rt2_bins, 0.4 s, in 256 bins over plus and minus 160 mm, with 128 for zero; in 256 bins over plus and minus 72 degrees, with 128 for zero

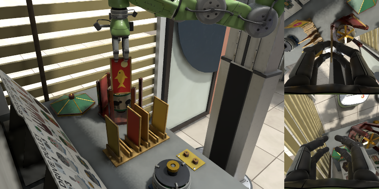R 417 -388 288, 0 1 -100, 11 99 0, 15, tips 18 -16 147, 18 16 147, -18 16 147, -18 -15 147. L 545 -73 311, 1 0 -100, -29 -96 0, 0, tips 18 7 146, 18 -8 146, -18 -7 146, -18 7 146. Base. Camera 841 677 610, -40 -77 -50, -89 46 1

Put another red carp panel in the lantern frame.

0 128 128 128 128 128 128 225 128 128 128 128 128 128 128 128 128 128 128 128 128 128 70 128 128 128 255 128 128 128 128 128 128 128 128 128 128 128 128 128 128 128
